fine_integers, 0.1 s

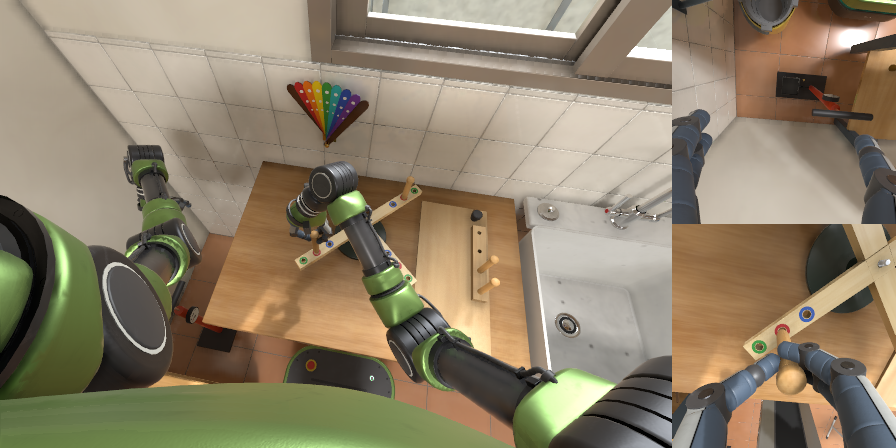R 421 136 189, -1 -7 -100, 28 -96 7, 3, tips 0 -11 144, 12 3 145, -12 14 146. L 442 594 63, 0 0 -100, -100 0 0, 126, tips 0 75 145, 12 -74 147, -12 -74 147. Camera 97 15 908, 46 9 -88, 19 -98 0
42145,13635,18900,30415,4296,-282,268,0,-1107,14415,1152,315,14516,-1152,1428,14645,44234,59350,6306,22199,-22197,1,12610,0,7518,14543,1151,-7409,14653,-1152,-7409,14653

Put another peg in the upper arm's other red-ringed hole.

42223,13636,17184,30361,4279,-376,0,0,85,13890,1152,114,14418,-1152,-458,13758,44234,59350,6293,22207,-22191,3,12610,0,7519,14542,1152,-7410,14652,-1151,-7410,14652
